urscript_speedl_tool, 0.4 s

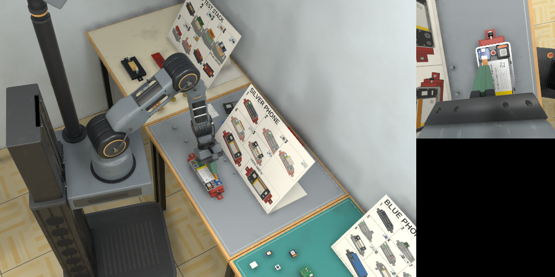R 104 1501 987, 28 82 -49, -86 -1 -51, 0. Base. Camera 1560, 5 80 60, 100 -6 0

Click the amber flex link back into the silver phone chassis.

speedl(in_tool([-0.003, 0.000, 0.004, 0.00, 0.00, 0.00]), a=5)
rq_move(255)
set_base([0.000, 0.000, 0.000])
